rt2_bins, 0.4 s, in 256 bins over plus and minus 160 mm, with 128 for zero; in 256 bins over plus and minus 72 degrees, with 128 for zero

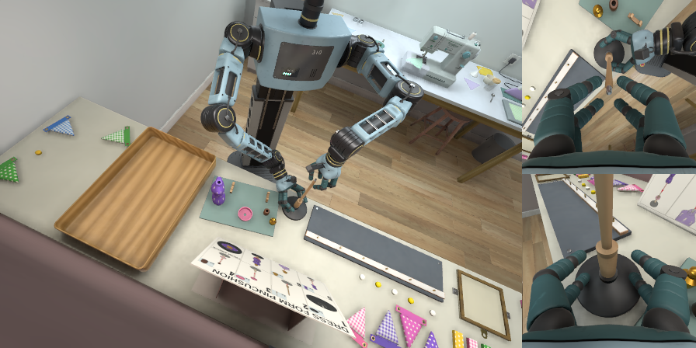R 510 9 42, 79 44 -43, 49 -87 -1, 59, tips 19 -38 131, 19 37 131, -19 38 132, -19 -37 131. L 509 29 249, 0 0 -100, -98 -19 0, 19, tips 19 18 131, 19 -17 131, -19 -16 131, -19 15 131. Base. Camera 865 -349 937, -49 21 -85, 14 98 16

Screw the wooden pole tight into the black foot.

0 128 128 128 128 128 128 121 128 128 128 128 128 128 128 128 128 128 128 128 120 119 128 128 128 213 214 128 128 128 128 128 128 128 128 128 128 128 128 128 128 128
